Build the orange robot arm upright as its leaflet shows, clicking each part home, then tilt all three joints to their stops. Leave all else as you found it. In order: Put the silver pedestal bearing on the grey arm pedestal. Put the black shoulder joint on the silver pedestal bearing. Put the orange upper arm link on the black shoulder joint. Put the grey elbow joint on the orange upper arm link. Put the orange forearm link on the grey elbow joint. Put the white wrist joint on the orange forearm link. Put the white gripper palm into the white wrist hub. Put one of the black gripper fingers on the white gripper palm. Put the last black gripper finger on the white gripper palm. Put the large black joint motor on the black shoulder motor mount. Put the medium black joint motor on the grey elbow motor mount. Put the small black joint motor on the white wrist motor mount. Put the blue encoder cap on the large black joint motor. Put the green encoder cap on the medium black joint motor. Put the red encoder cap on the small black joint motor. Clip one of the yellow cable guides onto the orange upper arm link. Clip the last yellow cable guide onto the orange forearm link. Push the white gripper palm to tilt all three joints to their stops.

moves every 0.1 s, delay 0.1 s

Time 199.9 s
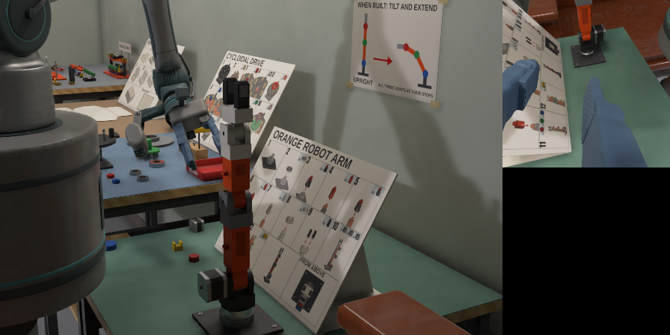C516 R473585568527555421407536493054e440464583

R502495526518519479500
R502497525518520479500
R503499524517521480500
R504500523517522481500
R505501521517523481500
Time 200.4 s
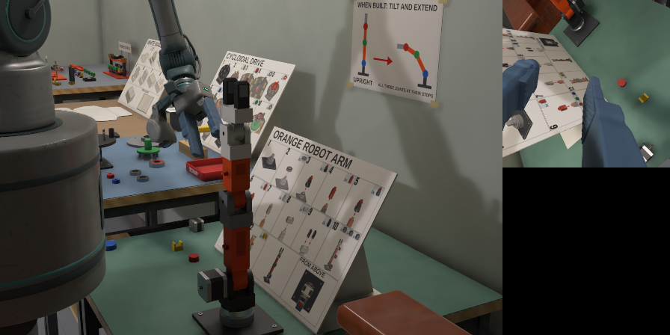C516 R475584582524568431434563540054e438459581

R506502520517523482500
R507504519517524483500
R508506519516525484500
R508507517516526485500
R509508516516526485500
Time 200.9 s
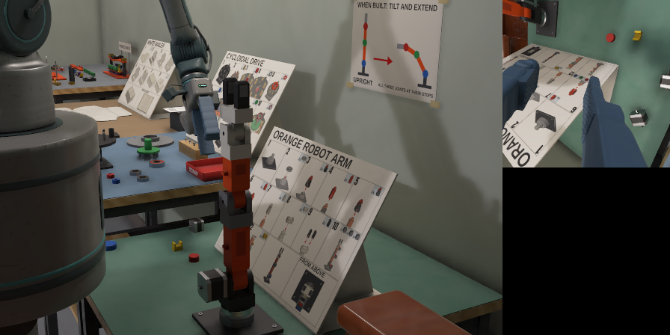C516 R479587593519580443482560578054e441458579

R510509514515527486500
R511511514515528487500
R512512513515528488500
R512513511514528489500
R512515511514529490500
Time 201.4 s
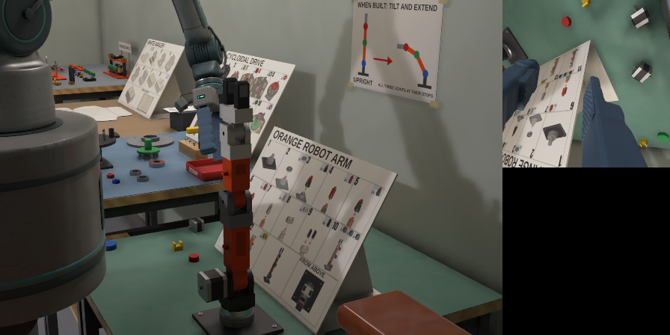C516 R485593601515589458539534586054e446460578

R514515510514530491500
R514516509514530492500
R514516508513530493500
R514517508513531494500
R516518508513531495500
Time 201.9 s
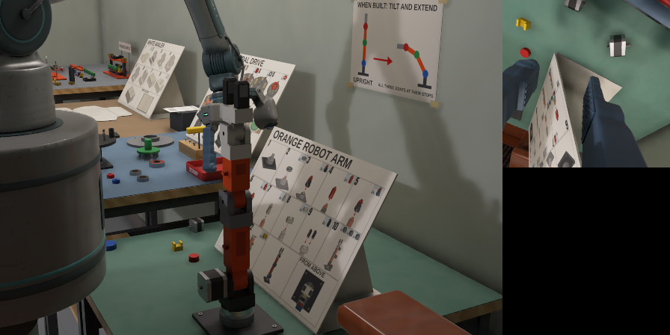C516 R492602607510596473583507555054e453464576

R516518507512531496500
R515518507511530497500
R513515507510527498500
R511514504508523499500
R508515503506517500500
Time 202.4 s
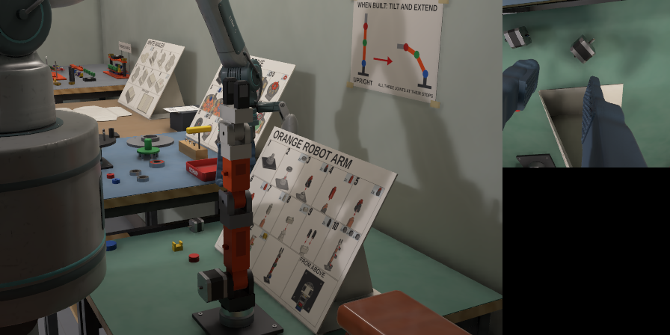C516 R500612611505599488600495504054e461471574

R504519500504511500500
R501519500502507499500
R500516499501504499500
R500508499501502500500
R500502498
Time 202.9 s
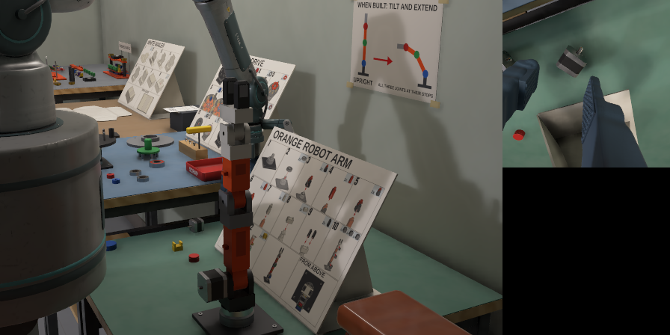C516 R502622612504600492599495487054e464479575

hold
hold
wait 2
R499498498
hold
hold
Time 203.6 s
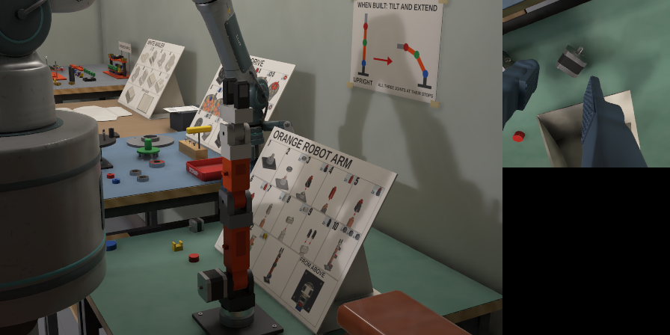C516 R502622612504600493599495486054e465479575

hold
R499506500500504499494
R499514501500507499500
R499517500501509500500
R499515498502510500500
R498515496503511500500
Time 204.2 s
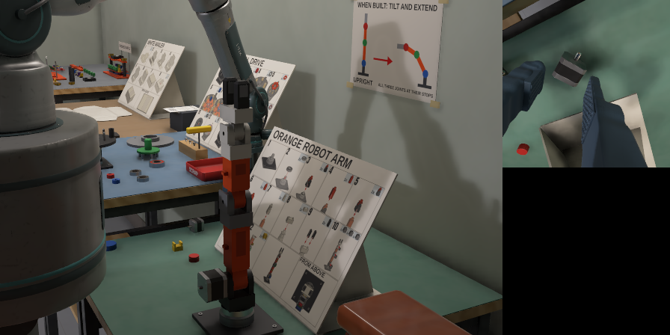C516 R502628612503600493597495476048e465484576

R497516497504512501500
R497513498504511501500
R497510498503509501500
R497508498503507501500
R497506499502506501500
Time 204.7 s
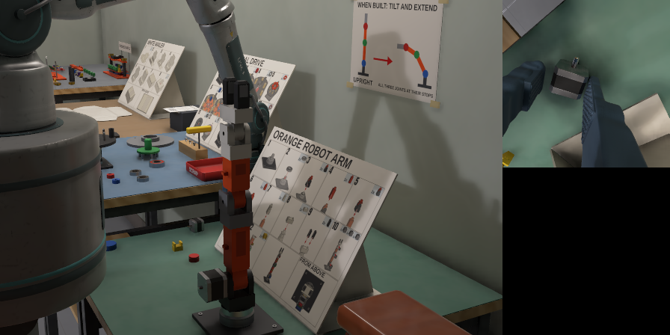C516 R500635611501600498591498458048e467489575

R498503499
R499500499501501500500
hold
hold
R499499499500500500460
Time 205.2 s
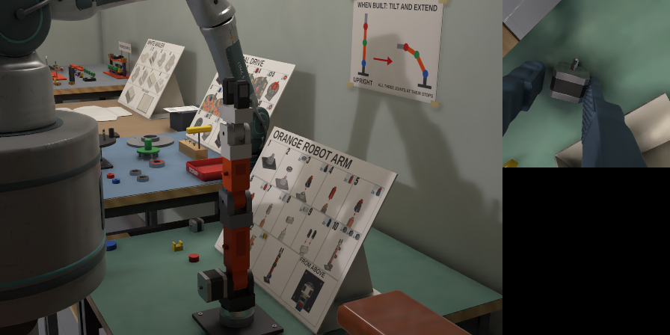C516 R500637611500600500589500454048e468490575

R499499499500500500460
R499499499500500500460
R500498499500500500490
R500498499500500500490
R500498499500500500490
hold
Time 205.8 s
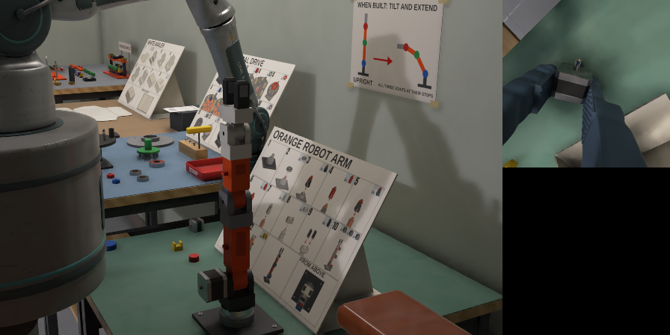C516 R500637611500600499589500454034e468490575

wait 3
R500490503501493500500
R500481506501486500500
R500470508500481500500
R500464507500479500500
R501460505500482500500
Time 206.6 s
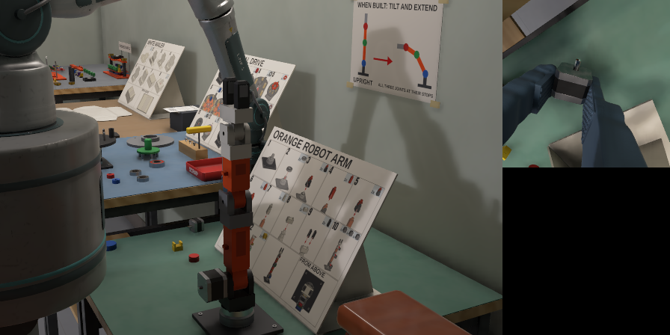C516 R500631614500600500595500470034e467485575

R501459502500487500500
R500454500500492500500
R499447500
R499440500
R499437499
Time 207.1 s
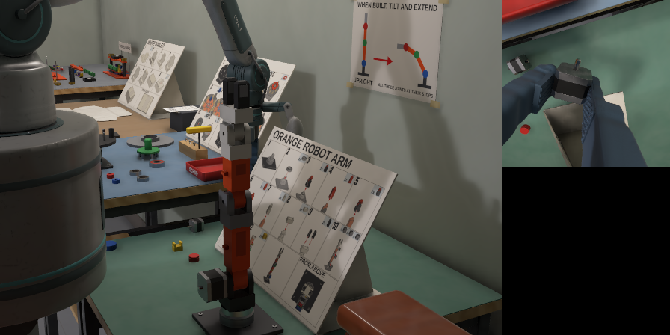C516 R501608615501600500600499491034e462467571

R500436497
R500439493501501502500
R500448481504504503500
R501458467507506505500
R502465458509507506500
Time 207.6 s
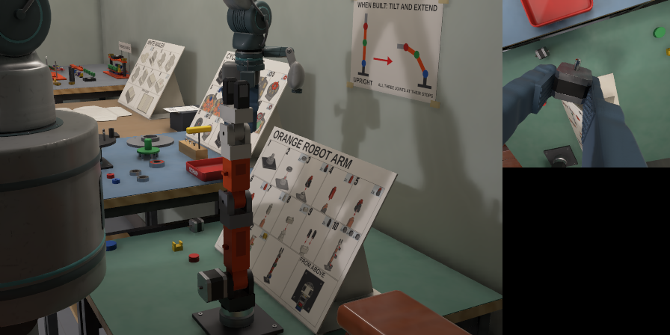C516 R500577612499600503599501489034e456445559

R502468455510508507500
R501470454510508507500
R501470454510508507500
R501470453510508508500
R500470453510508509500
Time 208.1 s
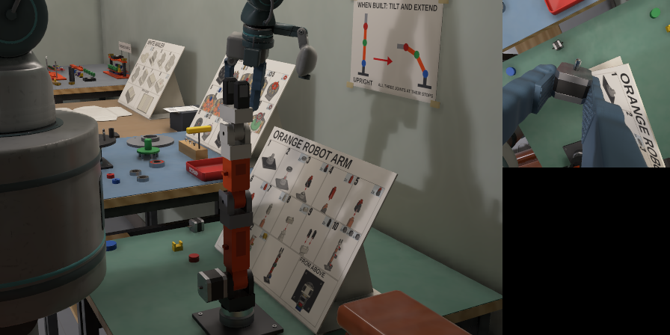C516 R501559587489596524595517476034e454426532

R500471453510508509500
R499472453510508509500
R498472453510507510500
R497472453510507511500
R496473453510508512500
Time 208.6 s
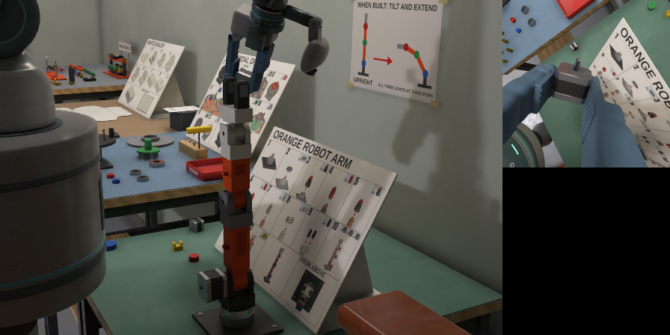C516 R500545565480588543588536468034e452419516

R495474452511508513500
R494475452511508514500
R492477452511508515500
R490478451512507517500
R487480451512507518500
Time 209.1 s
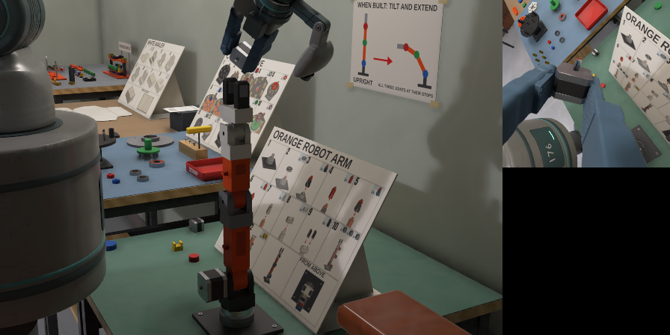C516 R498532540470571564571561466034e451418498

R485482450513507520500
R482484451513506521500
R479487451514505523500
R476490452514505525500
R475494456514504525500
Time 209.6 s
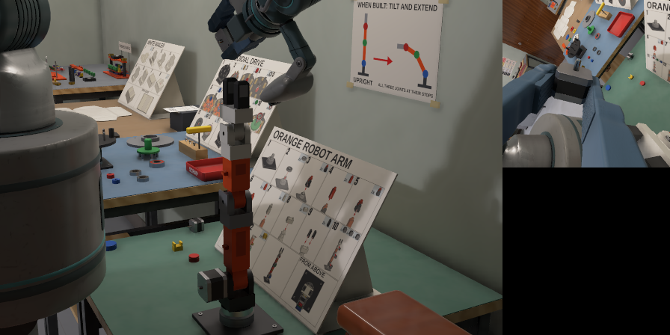C516 R490523513460540582541588477034e459424480

R476498461513502522500
R480509469510500518500
R484523477507499515500
R489539486505498510500
R493550492503499506500
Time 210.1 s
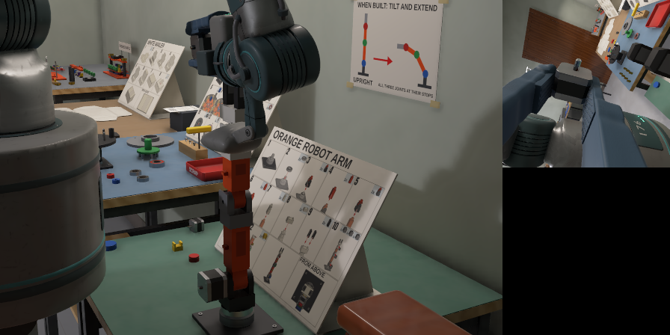C516 R479526495456506590505600496034e468439460

R496554497
R497554499
R497554501
R498554501
R499553501
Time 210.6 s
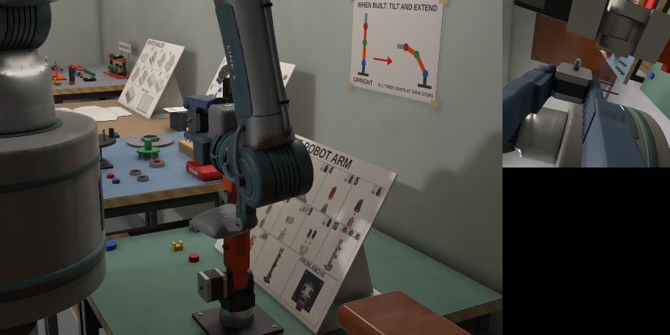C516 R478554492455500590500600500034e482464450

R499552501
R498547501
R498540501
R499530500
R499520501
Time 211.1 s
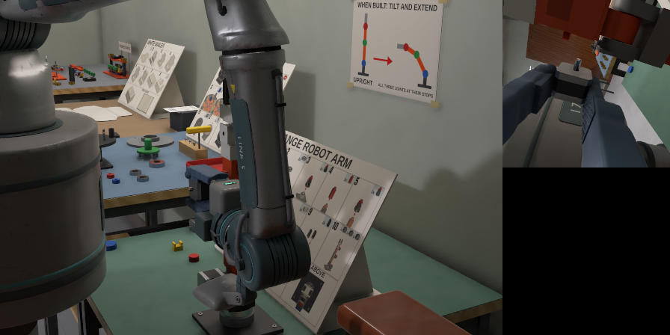C516 R478580492455500589500600500034e489488446

R498509501
hold
hold
hold
hold
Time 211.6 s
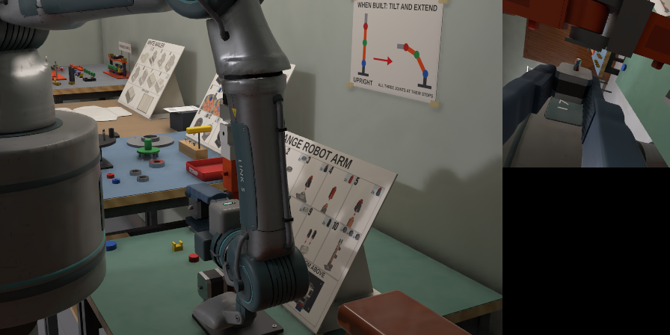C516 R478586492456501590500600499034e489493446

hold
R499499501
hold
R498499501
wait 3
R503499504500499500500
R507499507
R505499506
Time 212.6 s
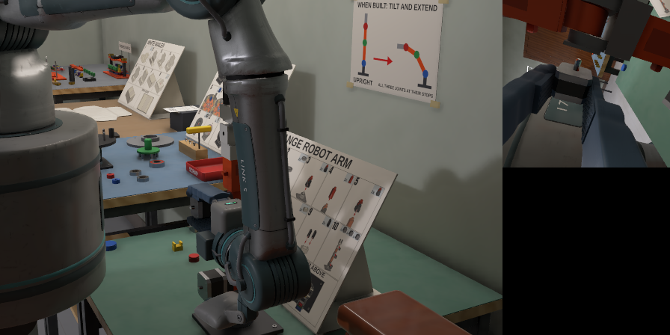C516 R479586494455501589500600499034e491493448

R501498502
hold
hold
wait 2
R500499500499500500500
R502499501
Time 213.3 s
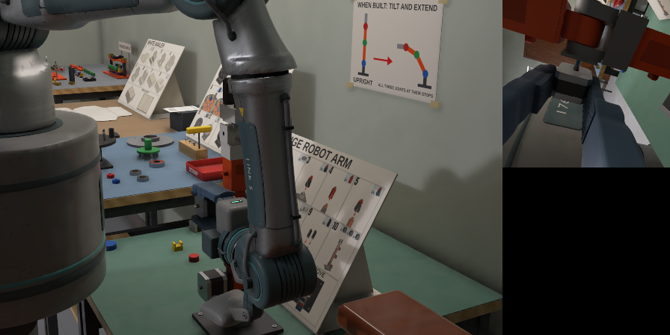C516 R480586494455501589500600499034e491493448

R503499503
R504499503
R504499503
R504498503
R504498503500501500500
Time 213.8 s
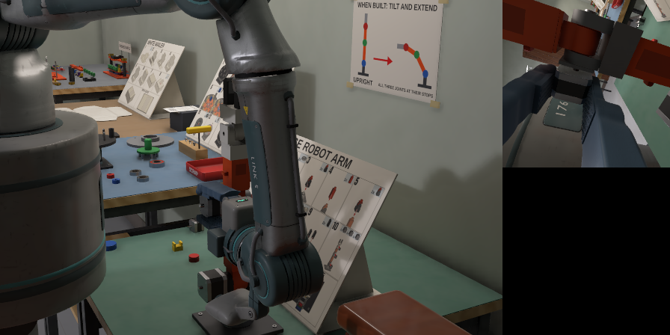C516 R482586495455502589500600498034e492493450

R503499503
R504499503
R505499503
R507499504
R500499501500500500500
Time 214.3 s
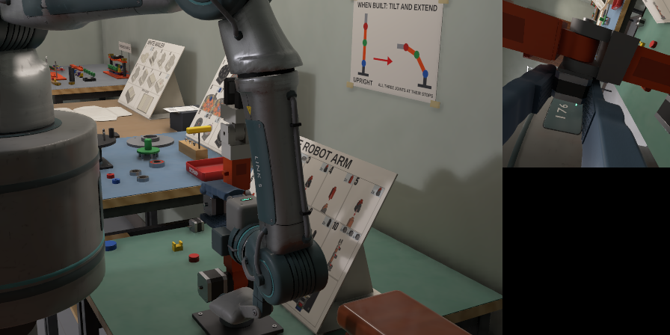C516 R483586496454501589500600498034e492494450

R499499500500501500500
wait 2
R500499501
hold
R500499500
R498499499
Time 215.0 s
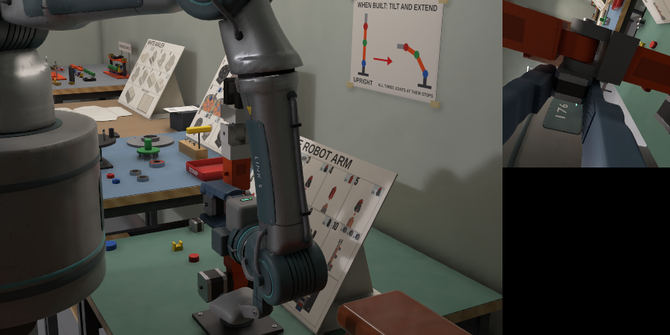C516 R483586496454501589500600498034e492494450

R497499499
R497499499
R497499499
hold
hold
R498499500500500500500
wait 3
R499499500
hold
hold
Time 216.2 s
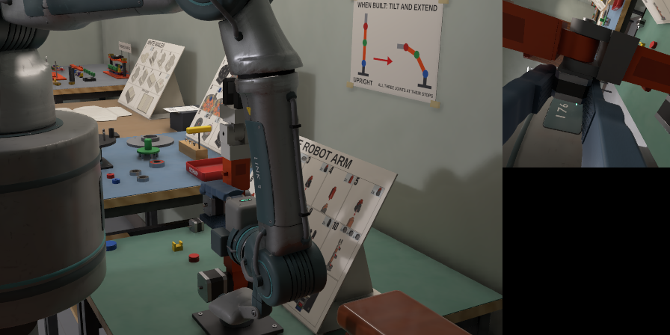C516 R483586496455501589500600499034e492494450

hold
hold
hold
hold
hold
R499499500500500500510
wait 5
R497501500
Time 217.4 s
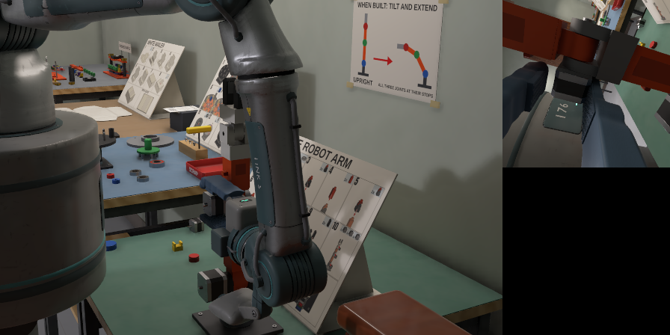C516 R483586496455501589500600499044e492494450

R497503499
R497502499499501499500
hold
R499499501500500500500
R499499501
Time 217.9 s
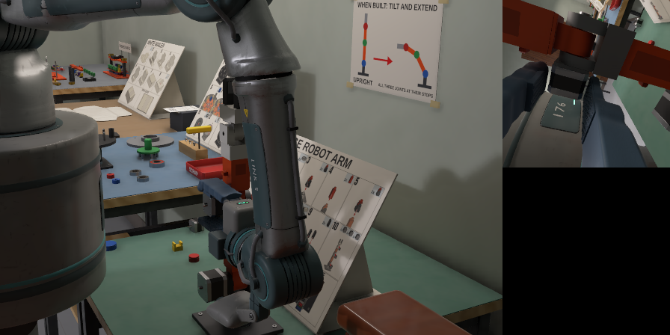C516 R483587495455502590500600498044e491494449

hold
R497498500
R491498497
R485498493
R479497490
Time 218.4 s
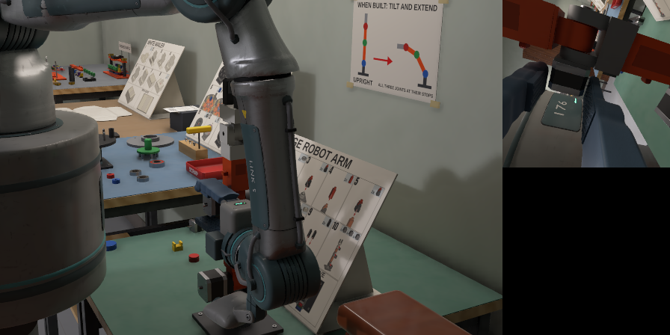C516 R481587494455501589500600498044e491494448

R477495489500499500500
R481483492
R488468495
R494452498
R497442499
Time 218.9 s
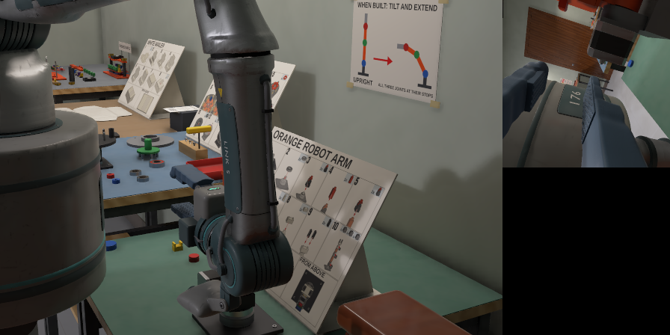C516 R472578490455502589500600498044e486486443

R499437500
R499435500
R499435500
R500436501501500499500
R504438506501499496500
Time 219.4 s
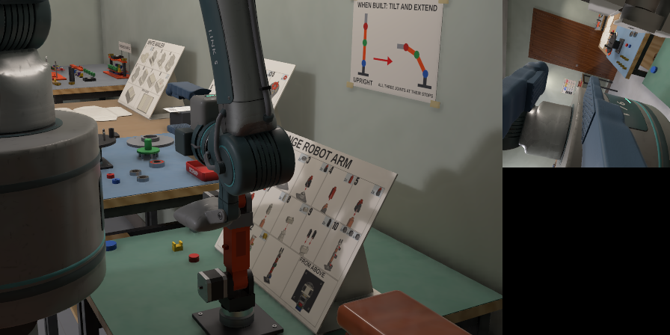C516 R472545490455503589500600497044e477457449

R509443514501497492500
R519457527500494484500
R528473538499492477500
R534489546499490472500
R535501549500487469500
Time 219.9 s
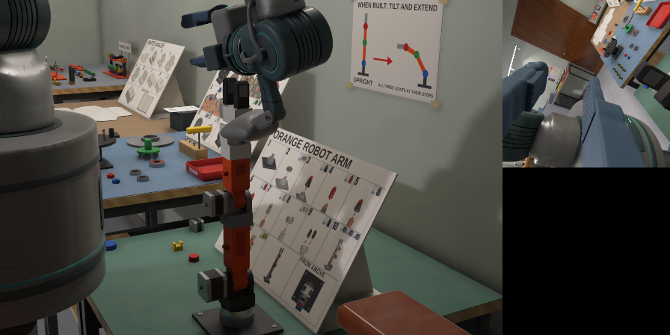C516 R482523503449518584528596497044e467434468

R534508550500485468500
R532512550500483468500
R528516549500481469500
R524521548500480471500
R519526546500478472500
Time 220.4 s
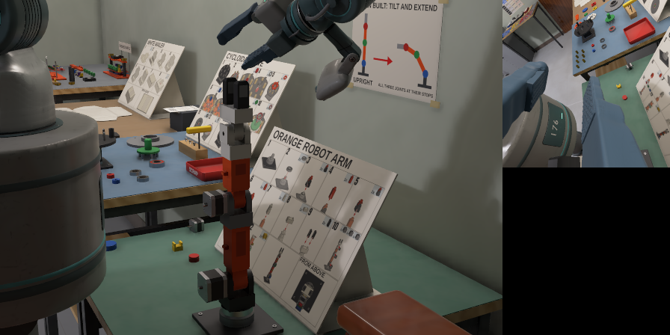C516 R499529528443549566574566514044e469430490

R514531543500476473500
R509537541499474474500
R505542539499473476500
R500547537499471478500
R497550535499470480500
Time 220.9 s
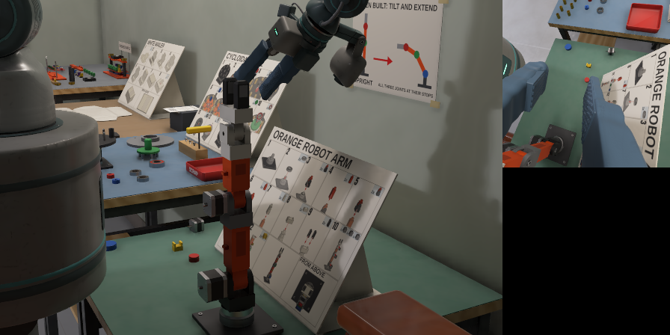C516 R505548549446575538580530552044e472433510

R493551533498470483500
R492549530497472485500
R492543524497476488500
R493534519498480491500
R494525513499485494500
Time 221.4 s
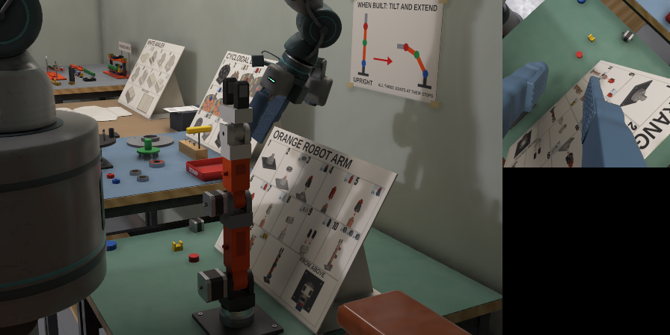C516 R502574565455589509549516585044e475443531

R495517508499490496500
R498508503
R499501501500499499500
hold
hold
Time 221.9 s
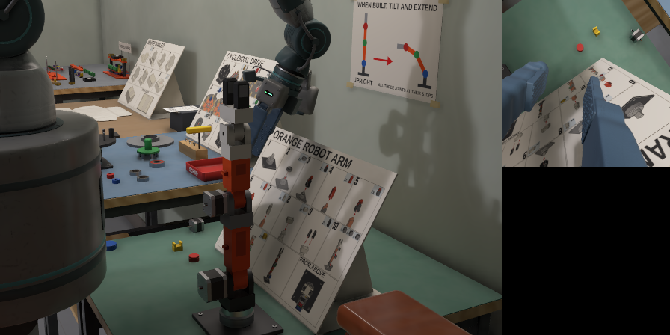C516 R501580568459591503539515591044e475447538

R499499499
hold
R499499498
hold
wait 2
B497501500
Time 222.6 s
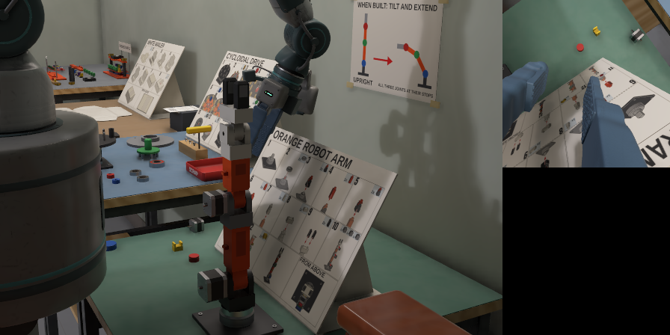C516 R501580568459591503539515591044e475447538

B489504500
B478508500
R497498499 B467512500
B457516500
B449519500
